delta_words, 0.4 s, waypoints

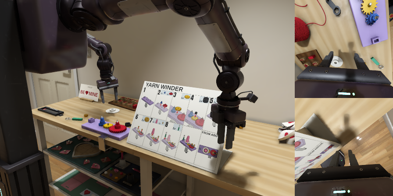R 248 347 648, 1 100 0, 35 0 -94, 28. L -222 358 1204, 4 99 12, -89 9 -44, 67. Base. Camera 482, 0 28 96, 100 2 0

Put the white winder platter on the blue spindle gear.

R down 1 near 1 tipaway 0 L left 10 down 35 away 105 tipaway 6 cw 32 tipleft 3 open 3 B500500500
